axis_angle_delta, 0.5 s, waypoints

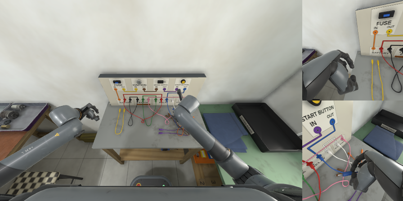R 515 -166 137, 24 50 -83, 29 -86 -43, 0, tips 15 40 107, 24 53 109, 6 45 64, -14 42 56. L 469 330 167, 13 -36 -92, -81 -57 11, 10, tips 17 -28 108, 26 -65 109, 6 -44 75, -13 -40 67. Base. Head 0 49. Camera 128 0 699, 66 0 -75, 0 -100 0

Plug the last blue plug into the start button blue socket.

right position: 6.9 -6.0 3.8; rotation: 0.18 0.04 -0.98 35.6; thumb: 0.3 0.3 -0.1; index: 0.0 -0.4 -0.2; middle: 0.0 -0.1 0.4; ring: 0.0 -0.1 0.3
left position: 0.0 0.0 0.0; gripper: 1.0; thumb: 0.0 0.0 0.0; index: 0.0 0.0 0.0; middle: 0.0 0.0 -0.1; ring: 0.0 0.0 0.0
base: 0.0 0.0 0.0
head: 0.1 0.0
